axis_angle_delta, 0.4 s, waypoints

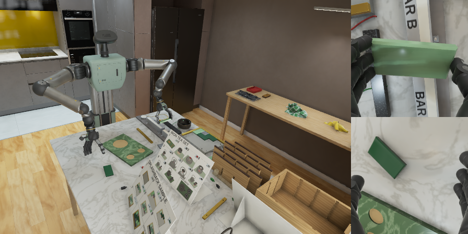R 568 -315 114, 44 -5 -89, -79 -49 -36, 122, tips 0 -71 145, 23 69 146, 0 69 147, -23 69 146. L 485 320 151, 41 9 -91, -19 -97 -18, 98, tips 0 63 145, 23 -53 146, 0 -53 146, -23 -53 147. Base. Camera 1833 -674 1080, -68 56 -47, 61 79 7

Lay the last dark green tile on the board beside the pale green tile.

right position: 3.3 0.2 -2.5; rotation: 0.49 -0.09 -0.87 25.0; gripper: 12.1; thumb: 0.0 0.0 0.0; index: 0.0 0.0 0.0; middle: 0.0 0.0 0.0; ring: 0.0 0.0 0.0
left position: 0.0 0.0 0.0; gripper: 8.3; thumb: 0.0 -2.5 0.1; index: 0.0 1.3 0.0; middle: 0.0 1.2 0.0; ring: 0.0 1.3 0.0
